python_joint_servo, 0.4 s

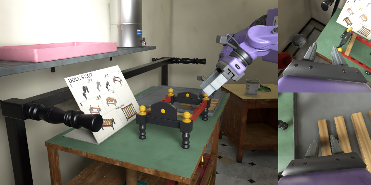R joints 31 73 97 123 -21 79 87, 399 -345 785, 55 -30 -78, -48 -88 0, 40. L joints 92 76 79 127 30 62 42, 542 259 1027, 70 -10 -71, -14 -99 0, 50. Torso joints 810. Base. Camera 793 993 1204, -5 -97 -25, -100 5 -1
right.servo_j([0.546, 1.282, 1.690, 2.141, -0.359, 1.380, 1.524])
right.gripper.move(0.040)
left.servo_j([1.606, 1.329, 1.373, 2.223, 0.531, 1.083, 0.736])
left.gripper.move(0.050)
torso.move(0.810)
base.move(0.000, 0.000, 0.000)

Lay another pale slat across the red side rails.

right.servo_j([0.552, 1.296, 1.691, 2.161, -0.353, 1.388, 1.517])
right.gripper.move(0.000)
